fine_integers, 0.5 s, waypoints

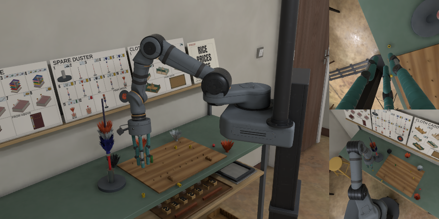R 496 171 174, -11 15 -98, 99 -6 -12, 32. Base. Camera -136 1270 888, 40 -85 -35, -91 -41 -4
49583,17145,17442,-21649,-20184,-333,3229,0,0,0

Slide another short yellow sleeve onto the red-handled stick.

50652,17662,5664,-19709,-22392,-379,3231,11,-5,-1
